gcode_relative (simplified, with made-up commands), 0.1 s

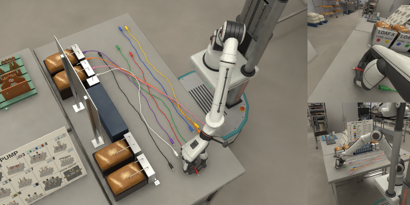R 566 518 0, 5 43 -90, 99 -13 0, 0, tips 25 51 154, 26 78 156, 10 62 97, -14 58 86, -30 57 78. Base. Camera 1070 840 1583, -29 -42 -86, -86 51 4

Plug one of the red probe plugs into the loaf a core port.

G91 G1 X1.1 Y-0.8 Z10.0 A0.9 B0.6 C-3.0 S0.6
M100 (thumb) -0.3 -3.8 2.3
M100 (index) -0.5 4.3 2.3
M100 (middle) 0.0 -0.1 -1.3
M100 (ring) 0.1 0.3 -1.2
M100 (little) -0.1 0.4 -0.9
